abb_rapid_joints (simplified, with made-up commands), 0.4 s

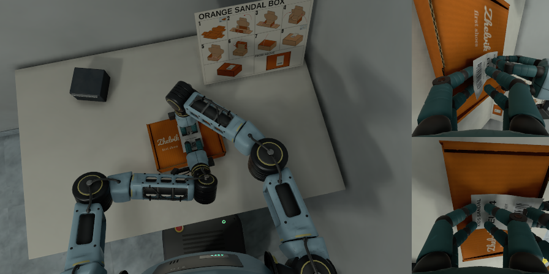R joints 76 0 -90 47 85 -86 -140, 528 -7 110, -13 -2 -99, -98 -13 13, 11, tips 19 -13 131, 19 14 131, -19 14 131, -19 -14 131. L joints 63 11 -99 106 17 -98 -75, 444 -20 125, 70 10 -71, 70 10 71, 15, tips 19 15 131, 19 -15 131, -19 -15 131, -19 15 131. Torso joints 722. Base. Camera 251 -38 1118, 22 -3 -98, -13 -99 0
T_ROB_R: MoveAbsJ [76.1,-0.3,-90.3,46.7,84.7,-86.0,-140.5], v10, fine, tool0;
T_ROB_R: g_MoveTo 11.2;
T_ROB_R: Set_thumb [18.6,-13.4,131.0];
T_ROB_R: Set_index [18.6,14.0,131.0];
T_ROB_R: Set_middle [-18.6,14.4,131.1];
T_ROB_R: Set_ring [-18.6,-13.6,131.0];
T_ROB_L: MoveAbsJ [62.9,10.9,-98.9,106.4,17.1,-98.3,-74.5], v10, fine, tool0;
T_ROB_L: g_MoveTo 14.6;
T_ROB_L: Set_thumb [18.6,15.3,131.1];
T_ROB_L: Set_index [18.6,-15.5,131.0];
T_ROB_L: Set_middle [-18.6,-15.4,130.7];
T_ROB_L: Set_ring [-18.6,14.8,130.6];
Set_torso [721.6];
Set_base [0.0,0.0,0.0];

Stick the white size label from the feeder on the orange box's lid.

T_ROB_R: MoveAbsJ [75.4,-1.2,-90.5,44.8,84.8,-85.8,-141.6], v20, fine, tool0;
T_ROB_R: g_MoveTo 19.7;
T_ROB_R: Set_thumb [18.6,-22.2,133.7];
T_ROB_R: Set_index [18.6,13.8,131.3];
T_ROB_R: Set_middle [-18.6,14.4,131.4];
T_ROB_R: Set_ring [-18.6,-21.4,133.9];
T_ROB_L: MoveAbsJ [62.9,11.0,-98.8,106.4,17.3,-98.2,-74.6], v10, fine, tool0;
T_ROB_L: g_MoveTo 23.5;
T_ROB_L: Set_thumb [18.6,16.8,131.2];
T_ROB_L: Set_index [18.6,-23.1,130.9];
T_ROB_L: Set_middle [-18.6,-16.6,131.6];
T_ROB_L: Set_ring [-18.6,17.0,131.5];
Set_base [0.1,0.0,0.0];
